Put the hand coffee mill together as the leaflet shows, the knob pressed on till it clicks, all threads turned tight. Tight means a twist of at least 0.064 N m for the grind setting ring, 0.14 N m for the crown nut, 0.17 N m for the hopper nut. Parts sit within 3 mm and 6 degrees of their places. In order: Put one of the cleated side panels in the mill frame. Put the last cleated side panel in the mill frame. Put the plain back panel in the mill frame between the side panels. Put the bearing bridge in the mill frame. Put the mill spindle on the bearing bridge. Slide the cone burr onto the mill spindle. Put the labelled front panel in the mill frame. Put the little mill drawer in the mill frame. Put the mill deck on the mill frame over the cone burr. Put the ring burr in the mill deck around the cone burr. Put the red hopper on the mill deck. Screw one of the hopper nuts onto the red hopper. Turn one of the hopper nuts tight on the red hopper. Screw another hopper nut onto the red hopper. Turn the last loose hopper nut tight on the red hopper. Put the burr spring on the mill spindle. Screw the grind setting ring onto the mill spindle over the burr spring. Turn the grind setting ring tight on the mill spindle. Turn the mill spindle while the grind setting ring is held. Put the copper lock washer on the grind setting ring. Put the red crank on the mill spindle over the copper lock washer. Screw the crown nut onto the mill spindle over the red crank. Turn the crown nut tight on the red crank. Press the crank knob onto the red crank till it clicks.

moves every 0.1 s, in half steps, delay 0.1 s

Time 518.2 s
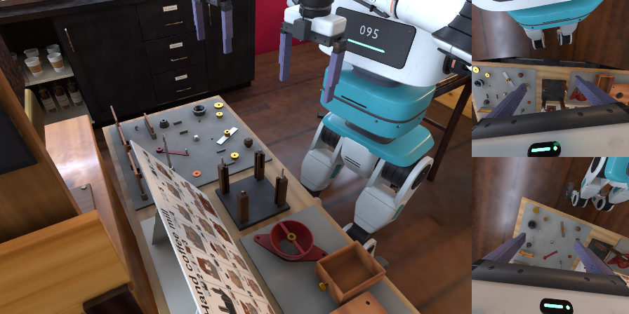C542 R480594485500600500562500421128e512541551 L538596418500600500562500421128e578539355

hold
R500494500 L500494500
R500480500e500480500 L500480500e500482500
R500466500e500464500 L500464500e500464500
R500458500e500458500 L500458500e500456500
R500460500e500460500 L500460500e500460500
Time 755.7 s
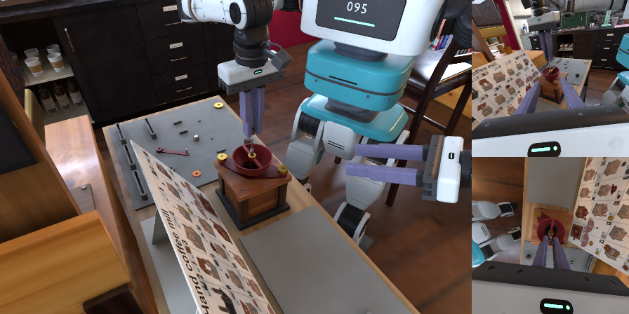C542 R505610394501600500411501455013e472557460 L553605364418529549552501585054e675580364

R501528496499502501500
R501530499
R500530500
R499528501
R499522499
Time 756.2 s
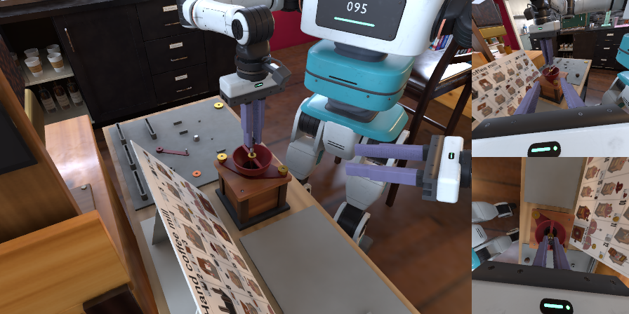C542 R506617393500600500410500455013e472560460 L553605364418529549552501585054e675580364

R500514500
R500506500
hold
hold
hold
R500512500
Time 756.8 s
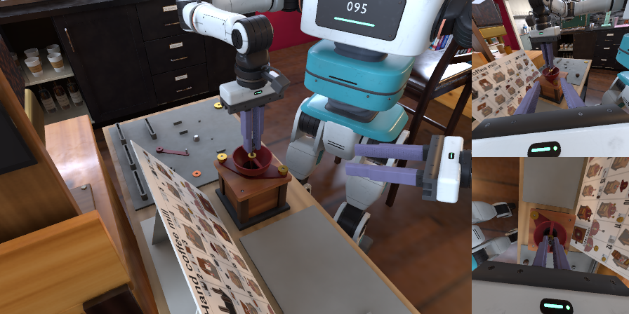C542 R505621393500600499411500455013e472562460 L553605364418529549552501585054e675580364

R500524500
R500524500
R500518500
R500510500
hold
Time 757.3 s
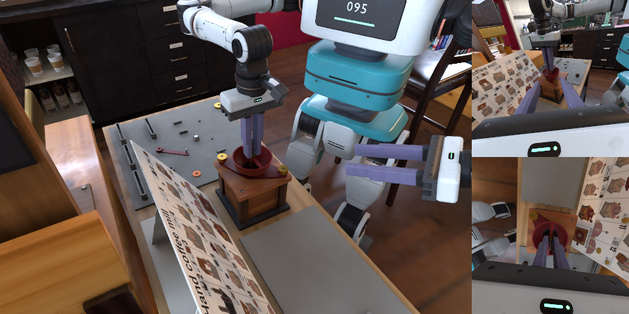C542 R505625393500600500410500455013e472564460 L553605364418529549552501585054e675580364

hold
R500500500500500500511
hold
hold
hold
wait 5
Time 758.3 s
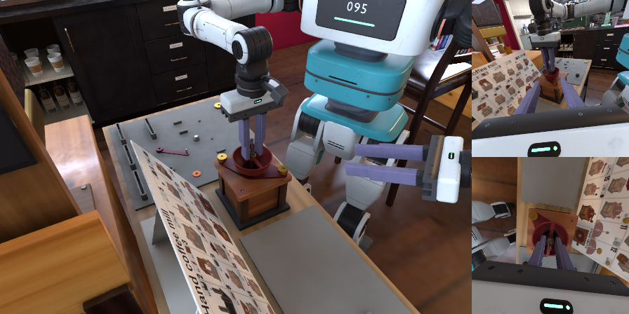C542 R505626393500600499411500455024e472565460 L553605364418529549552501585054e675580364

hold
R500492500
R500476500
R500458500
R500444500
R496442510501498501500
R492448530501494501500
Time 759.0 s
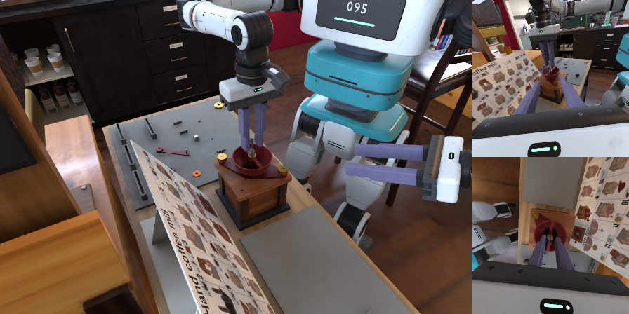C542 R505617393500600499411500455024e472560460 L553605364418529549552501585054e675580364

R483470555501488499538
R475504578501484499500
R470530592500484500500
R471540595500482500500e465518595
R472542596503482500500e472514596
